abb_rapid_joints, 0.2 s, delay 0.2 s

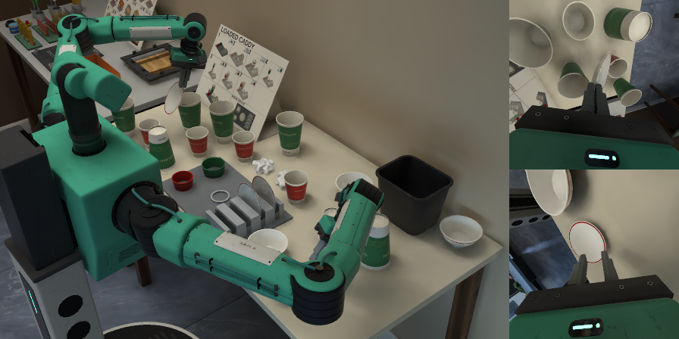R joints 99 76 -105 107 -64 101 -34, 415 -415 82, -48 22 -85, 78 -34 -53, 26. L joints 123 51 -116 96 108 -106 -74, 555 371 232, -20 22 -95, -89 37 27, 2. Torso joints 533. Camera -393 -1207 1191, 50 64 -59, 77 -64 -5
T_ROB_R: MoveAbsJ [98.5,75.8,-104.9,107.1,-63.6,100.9,-34.1], vmax, fine, tool0;
T_ROB_R: g_MoveTo 26.3;
T_ROB_L: MoveAbsJ [123.1,51.0,-115.6,95.7,107.8,-106.3,-74.0], vmax, fine, tool0;
T_ROB_L: g_MoveTo 2.0;
Set_torso [533.0];

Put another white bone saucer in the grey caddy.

T_ROB_R: MoveAbsJ [97.6,75.4,-105.6,106.7,-64.7,99.9,-34.5], vmax, fine, tool0;
T_ROB_L: MoveAbsJ [124.3,47.7,-110.8,110.7,111.2,-93.8,-48.8], vmax, fine, tool0;
T_ROB_L: g_MoveTo 0.5;
